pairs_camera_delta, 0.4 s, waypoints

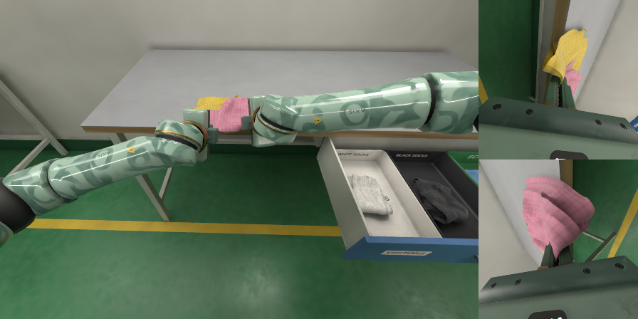R 36 -100 546, -17 -13 98, 10 98 15, 5. L -85 -82 531, 10 -27 96, 6 -96 -28, 4. Base. Head 0 48. Camera 517, 0 -67 -74

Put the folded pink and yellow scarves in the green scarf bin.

R: position x=+1 y=+0 z=+0 rotation rx=+0.0 ry=+0.2 rz=+0.0 grip=+1 | L: position x=-1 y=+2 z=+0 grip=+8 | base forward=+0 left=+0 turn_left=+0.0
